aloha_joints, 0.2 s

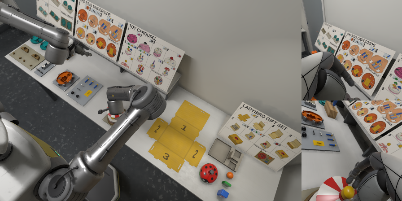R joints 105 34 -120 111 -144 28 -86, 526 0 963, -2 2 -100, 70 71 0, 31, tips 15 27 134, 26 75 135, 7 74 135, -11 43 71. L joints 130 64 -116 122 -111 75 -18, 602 202 1263, 55 -27 -79, -44 -90 0, 15, tips 15 -29 134, 16 -73 135, 7 -47 80, -11 -43 71. Torso joints 823. Base. Camera 201 -449 2015, 41 24 -88, 57 -82 4
[2.265, 1.117, -2.017, 2.121, -1.944, 1.302, -0.321, 0.14, 0.015, -0.029, 0.134, 0.016, -0.073, 0.135, 0.007, -0.047, 0.080, -0.011, -0.043, 0.071, 1.834, 0.592, -2.089, 1.935, -2.512, 0.481, -1.498, 0.30, 0.015, 0.027, 0.134, 0.026, 0.075, 0.135, 0.007, 0.074, 0.135, -0.011, 0.043, 0.071, 0.823, 0.000, 0.000, 0.000]

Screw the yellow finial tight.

[2.265, 1.117, -2.017, 2.121, -1.944, 1.301, -0.321, 0.14, 0.015, -0.029, 0.134, 0.016, -0.073, 0.135, 0.007, -0.047, 0.080, -0.011, -0.043, 0.071, 1.834, 0.591, -2.089, 1.935, -2.512, 0.481, -1.497, 0.24, 0.016, 0.032, 0.134, 0.026, 0.072, 0.135, 0.007, 0.071, 0.135, -0.011, 0.044, 0.071, 0.823, 0.000, 0.000, 0.000]
